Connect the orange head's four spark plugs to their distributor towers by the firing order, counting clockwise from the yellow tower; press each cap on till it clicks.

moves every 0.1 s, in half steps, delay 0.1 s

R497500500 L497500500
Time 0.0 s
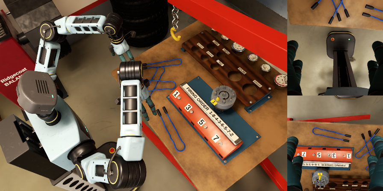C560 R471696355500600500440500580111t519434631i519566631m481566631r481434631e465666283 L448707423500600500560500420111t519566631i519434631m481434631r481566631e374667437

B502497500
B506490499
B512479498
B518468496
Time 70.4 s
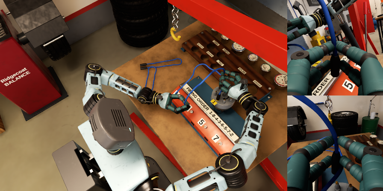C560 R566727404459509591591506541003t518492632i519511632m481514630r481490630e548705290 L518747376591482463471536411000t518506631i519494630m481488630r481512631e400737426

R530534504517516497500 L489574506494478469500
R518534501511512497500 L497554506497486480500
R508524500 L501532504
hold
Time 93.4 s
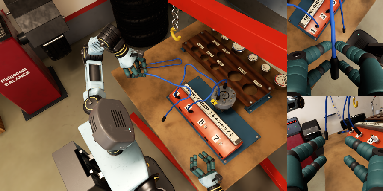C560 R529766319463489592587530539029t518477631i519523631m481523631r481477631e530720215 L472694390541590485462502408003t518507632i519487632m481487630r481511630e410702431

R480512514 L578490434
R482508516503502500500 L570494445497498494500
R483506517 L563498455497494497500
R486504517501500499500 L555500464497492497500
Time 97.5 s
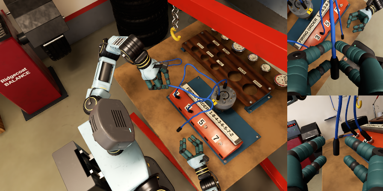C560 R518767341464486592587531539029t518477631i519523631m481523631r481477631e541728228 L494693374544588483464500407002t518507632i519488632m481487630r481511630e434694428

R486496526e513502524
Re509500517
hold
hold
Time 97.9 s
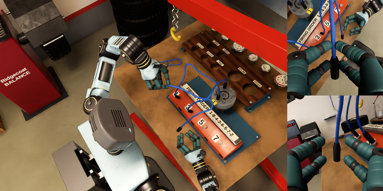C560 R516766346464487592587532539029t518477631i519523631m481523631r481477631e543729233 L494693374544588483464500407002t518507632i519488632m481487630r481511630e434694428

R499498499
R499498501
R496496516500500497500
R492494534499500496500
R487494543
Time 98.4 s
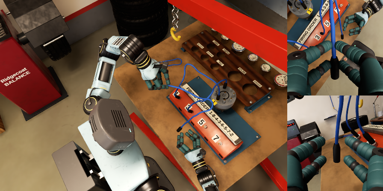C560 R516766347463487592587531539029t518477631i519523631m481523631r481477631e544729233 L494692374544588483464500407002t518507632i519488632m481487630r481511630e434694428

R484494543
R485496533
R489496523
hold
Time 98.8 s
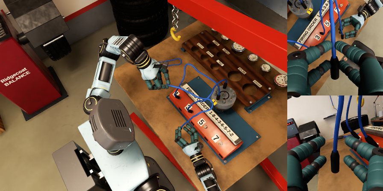C560 R514765354463488592587531539029t518477631i519523631m481523631r481477631e546732239 L494693374544588483464500407002t518507632i519488632m481487630r481511630e434694428

hold
hold
Rt500505500i500495500m500496500r500504500
hold
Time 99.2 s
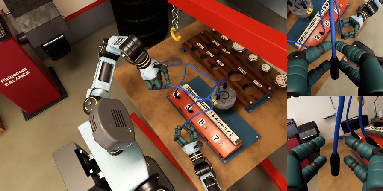C560 R514765355463488592587530539029t518477631i519523631m481523631r481477631e546732240 L494692374544588483464500407002t518507632i519488632m481487630r481511630e434694428

Rt500505500i500495500m500495500r500504500
Rt500505500i500495500m500496500r500504500
Rt500505500i500495500m500496500r500504500
Rt500505500i500495500m500496500r500504500
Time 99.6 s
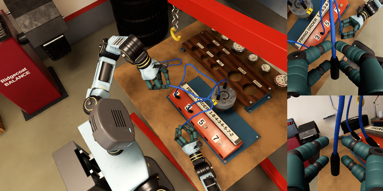C560 R514765355463488592587530539016t518484631i519517631m481517631r481482631e546732240 L494692374544588483464500407002t518507632i519488632m481487630r481511630e434694428

Rt500505500i500495500m500496500r500504500
Rt500505500i500495500m500496500r500504500
Rt500505500i500495500m500501500r500499500
Rt500505500i500495500m500501500r500499500
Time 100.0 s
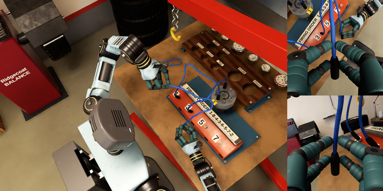C560 R514765355463488592587530539006t518490631i519512631m481515631r481484631e546732240 L494692374544588483464500407002t518507632i519488632m481487630r481511630e434694428

Rt500506500i500494500
Rt500507499i500493499
Rt500509496i500488495m500490497r500510497
Rt500523487i500467480m500469484r500531484
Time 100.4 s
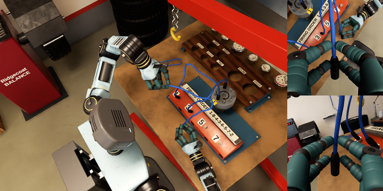C560 R514765355463488592587530539004t518491633i519512633m481516631r481484631e546732240 L494692374544588483464500407002t518507632i519488632m481487630r481511630e434694428

Rt500533476i500454461m500456467r500544468
Rt500537471i500451453m500454459r500546460
Rm500454460
Rr500545461
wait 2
R507492504500502497500 L506502500496508493500
R520484511499502496500 L516508498493516487500
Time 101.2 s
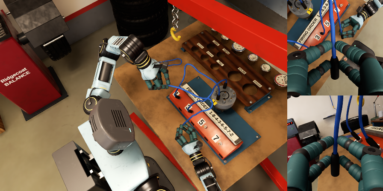C560 R514765355463488592587530539003t518491632i519511632m481512631r481487630e546732240 L494692374544588483464500407002t518507632i519488632m481487630r481511630e434694428

R539472521498506493500 L528518494487528479500
R554462527497508492500 L539528488483536472500
R573450534498510490500i500451454 L549542478478542462500
R586438538500512489500 L555554469475544454500
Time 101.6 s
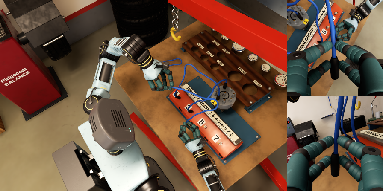C560 R519761358465490593589528536003t518491632i519511632m481512631r481487630e547730240 L499695373549582471452499413002t518507632i519488632m481487630r481512630e432700430

R594432541501512487500 L556566462474542450500
R597428541501514487500 L554572461472536448500e455602506
R598430542501514487500 L553578459471528447500e450598499
R597430544501514487500 L550584459469520445500
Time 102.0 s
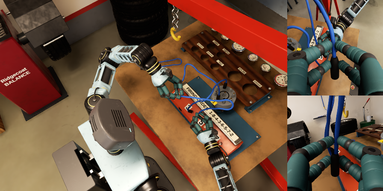C560 R535751365471492595593522530003t518491632i519511632m481512631r481487630e549724242 L509705367559561447432503427002t518507632i519488632m481487630r481512630e427717432

R597432546500514486500 L549592458469512443500
R597434546500514486500 L545598460471502441500
R597436549500516486500 L542604462472492440500
R594440552500516486500 L539608465473484438500
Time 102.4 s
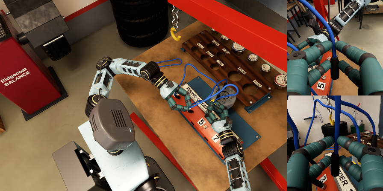C560 R552739373478494597596514523003t518491632i519511632m481512631r481487630e551718248 L518719360568530433428514432002t518507632i519488632m481487630r481512630e419733430

R590450554498516487500 L535610470478474440500
R582460554498514487500 L531612474482464441500
R572472552497514489500 L527610481488456446500i500548456
R562484551497512489500e504484565 L522606485492452451500
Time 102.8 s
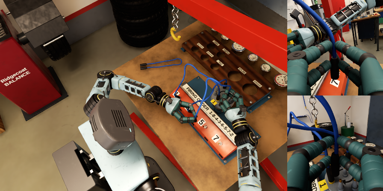C560 R569730382485497599599507515003t518491632i519511632m481512631r481487630e553713257 L526737355581494441445526421002t518507632i519488632m481487630r481512630e414751422

R549500544497512492500e501490557 L520596494496450458500
R536514538497510492500e501502551 L517588500499454466500
R523524525 L514570503501464476500
R510528515 L513554504503476486500
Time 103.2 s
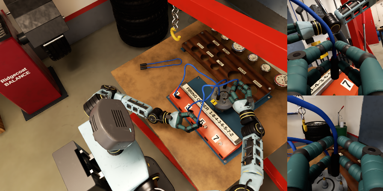C560 R578729390491499600600501509003t518491632i519511632m481512631r481487630e554711267 L530753354589469466477534409002t518507632i519488632m481487630r481512630e413767408

R503522506499502499500 L509532503
hold
hold
R497500500500502500500
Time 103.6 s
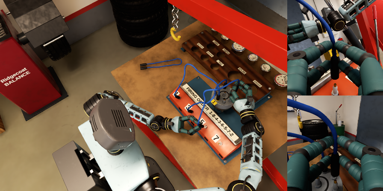C560 R580733392493500600600500507003t518491632i519511632m481512631r481487630e554713270 L532760355590464475489536407002t518507632i519488632m481487630r481512630e415770403

hold
hold
hold
hold
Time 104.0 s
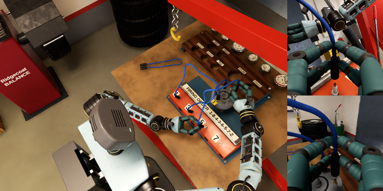C560 R580733392494500600600500506003t518491632i519511632m481512631r481487630e554713270 L532760355590464475489536407002t518507632i519488632m481487630r481512630e415770403

hold
R496496499
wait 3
L497500500
R499502499 L500504500
R499508499503500500500 L501508501
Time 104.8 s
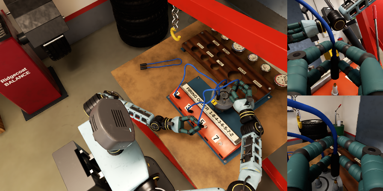C560 R580733392494500600600500506003t518491632i519511632m481512631r481487630e554713269 L532760355590464475489536407002t518507632i519488632m481487630r481512630e415770403

R499512499 L503510503501500499500
R499514499503500500500 L504512504
R497514500503500500500 L504510504503498497500
R497514500503500500500 L504512501
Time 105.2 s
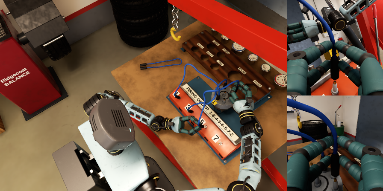C560 R580735392493498600600499507003t518491632i519511632m481512631r481487630e554715270 L533762356590464475489536407002t518507632i519488632m481487630r481512630e416770404

R497512500503500500500 L503512503
R499514499 L503512503
R499512499 L504512504
R497514500 L504512504
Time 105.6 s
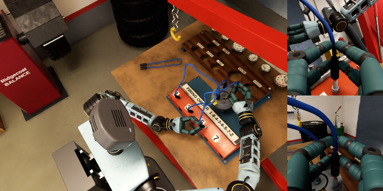C560 R580737392493497600600499507003t518491632i519511632m481512631r481487630e553717270 L534764356590463475490537408002t518507632i519488632m481487630r481512630e417770404

R497514500 L504510504501500501500
R497514500497500500500 L504510504501498504500
R497512500493500499500 L504510501502498507500
R497510500490500499500 L504510501502496510500
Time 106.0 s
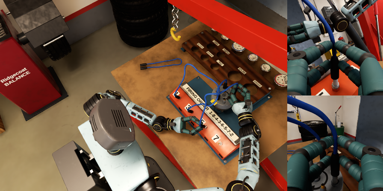C560 R580740392493497600600499507003t518491632i519511632m481512631r481487630e553719271 L535766357590464475490537408002t518507632i519488631m481487630r481512630e418770404

R497510500489500500500 L504510501502496510500
R496512501489500500500 L506510503500496511500
R499512501489500500500 L507512504502496510500
R499516501490500499500 L507514504502496510500
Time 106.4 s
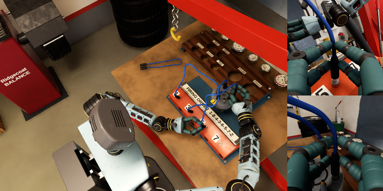C560 R580742392493502600600499507003t518491632i519511632m481513631r481487630e553717271 L536768358592469477490537408002t518507632i519488631m481487630r481512630e417771402

R500518500489500500500 L507514504502496510500
R500518500 L506514506502496510500
R499518499493500502500 L506516506
R500522500 L507518507500498506500
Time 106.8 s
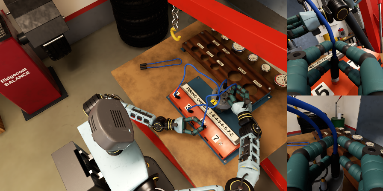C560 R580744393493507599600499507003t518491632i519511632m481513631r481487630e553715272 L537769358594474479490537408002t518507632i519488631m481487630r481512630e416773399

R500526500t500537472 L509522508
R501528501494500500500 L510524510500498506500
R501532501 L511522508
R501526501 L511524508
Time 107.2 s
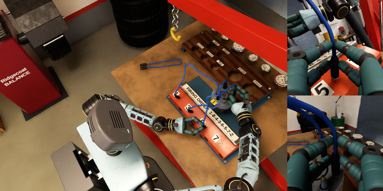C560 R580745393493508599600499507003t518491632i519511632m481513631r481488630e553716273 L537770358595475480490537408002t518507632i519488631m481487630r481512630e416773399

R501526501494500503500
L511522508500500506500
Rm500453459
R503524503 L511520508
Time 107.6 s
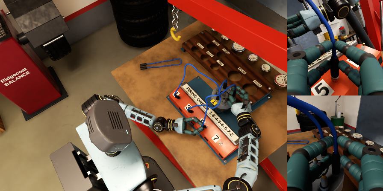C560 R580745392493508599600498507003t518491632i519511632m481514631r481489630e553716273 L537770358595475480490538408002t518507632i519488631m481487630r481512630e417773399

R503520503 L509516508
R503514503 L506512506
R503510503 L504508504
R501504501 L503504503
R501502501 L503502503
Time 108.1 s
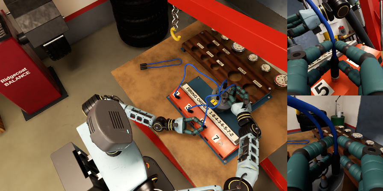C560 R580745393493509599600498507003t518491632i519511632m481513631r481488630e553715273 L537770358595476480490537408002t518507632i519488631m481487630r481512630e416773399

hold
Lm500544463
L500504503
hold
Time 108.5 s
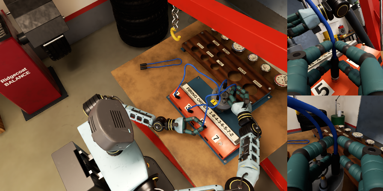C560 R580745393493510599600499507003t518491632i519511632m481513631r481488630e553715273 L537770358595477480489537408002t518507632i519488631m481487630r481512630e415774398

hold
R500500500 L499500501
R500498500t500536473i500452455m500454460r500544462 L496496499i500547457m500543464r500457463
R500496500t500527482i500461470m500462473r500535475 Lt500474481i500538471m500535476r500465475
Rt500506494i500486490m500486492r500512493 Lt500496494i500514492m500513494r500488494
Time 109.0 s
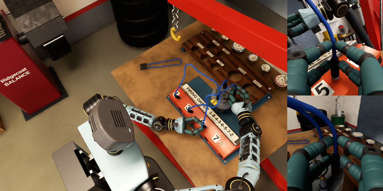C560 R580745393493510599600500507003t518491632i519511632m481513631r481488630e553714273 L537770358595477480489537408002t518507632i519488631m481487630r481512630e414774398

Rt500489498i500508498m500506499r500493500 Lt500513499i500493500m500494501r500507501
Rt500487499i500512499m500509500r500491500 Lt500515500i500488501m500491502r500509501
Rt500486501i500514501m500510501r500491501 Lt500515501i500486502m500490502r500509501
Rt500493501i500508501m500506501r500493501 Lt500506501i500490501m500493501
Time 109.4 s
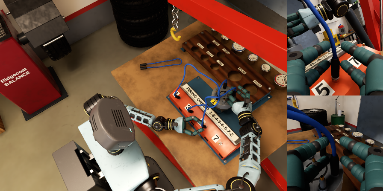C560 R580745393493510599600500507020t518481630i519517630m481518630r481481630e553714272 L537770358595477480489537408020t518519631i519483631m481482631r481519631e414774397

Rt500499501i500502501r500498501 Li500497500m500498500r500502500
R497500497m500499500 L497500500t500498500
R497496489i500499500m500499500r500501500 L487500502i500502500
R498494476t500499500i500501500m500501500r500499500 L475500503t500501500i500500499m500499500r500501500
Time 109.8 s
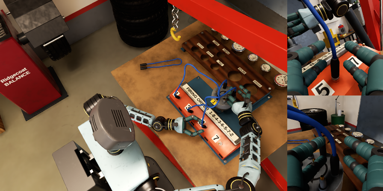C560 R580745393493511599600500507028t518478631i519522631m481522631r481477631e553714272 L537770358595477480489537408028t518522631i519477631m481478631r481522631e414774397

R498490462t500499500r500499500 L461502506501500501500
R496488449503500500500 L449502512501502504500i500499500
R492486434 L434504525502502510500
R486486420507502501500 L421506538502504518500
